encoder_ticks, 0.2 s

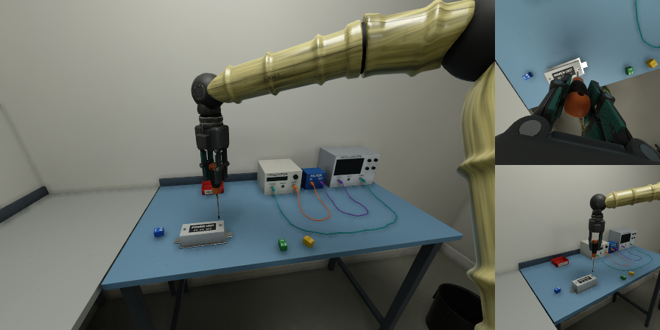R joints 148 22 54 102 141 78 94, 634 -10 250, 0 0 -100, -62 -79 0, 31. Torso joints 458. Base. Camera 141 -17 483, 91 -17 -39, -18 -98 0
3735,2300,2661,3204,3653,2934,3116,31,458,0,0,2048

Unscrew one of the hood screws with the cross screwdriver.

3728,2300,2651,3219,3645,2911,3130,22,458,0,0,2048
